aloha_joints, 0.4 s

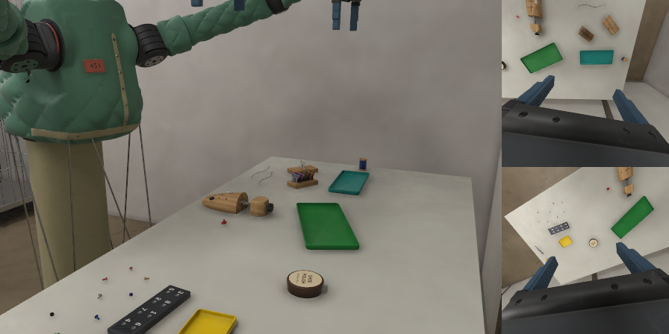R joints 119 40 -102 86 -69 98 -135, 845 -239 539, 0 0 -100, 0 100 0, 110. L joints 123 53 -108 91 109 -98 36, 806 393 518, 0 0 -100, 0 100 0, 110. Torso joints 714. Camera 1408 -906 459, -57 78 -26, 81 59 0
[2.145, 0.926, -1.880, 1.584, 1.905, -1.719, 0.630, 1.00, 2.079, 0.698, -1.788, 1.496, -1.202, 1.711, -2.358, 1.00, 0.714]

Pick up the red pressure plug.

[2.145, 0.925, -1.880, 1.582, 1.905, -1.719, 0.630, 1.00, 2.047, 0.710, -1.793, 1.572, -1.221, 1.664, -2.303, 0.61, 0.714]
